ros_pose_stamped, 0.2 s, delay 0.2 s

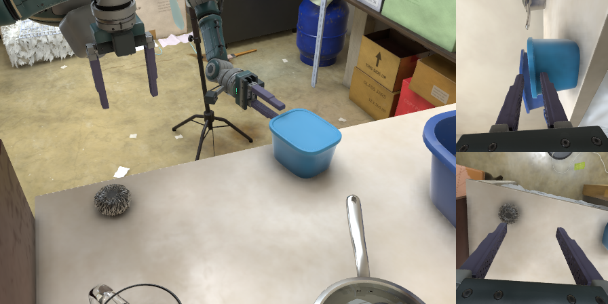R 295 20 218, 0 0 -100, 0 100 0, 80. L 296 341 82, 98 19 0, 0 0 -100, 26. Camera 1012 -114 667, -70 32 -64, 43 90 -1
right_pose: {position: {x: 0.2946, y: 0.0202, z: 0.2180}, orientation: {x: 0.000, y: 1.000, z: 0.000, w: 0.000}}
right_gripper: {position: 0.0800}
left_pose: {position: {x: 0.2960, y: 0.3406, z: 0.0819}, orientation: {x: -0.544, y: 0.451, z: -0.451, w: 0.545}}
left_gripper: {position: 0.0259}

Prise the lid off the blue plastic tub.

right_pose: {position: {x: 0.2946, y: 0.0203, z: 0.2180}, orientation: {x: 0.000, y: 1.000, z: 0.000, w: 0.000}}
left_pose: {position: {x: 0.3022, y: 0.3420, z: 0.0819}, orientation: {x: -0.544, y: 0.451, z: -0.451, w: 0.545}}
left_gripper: {position: 0.0000}
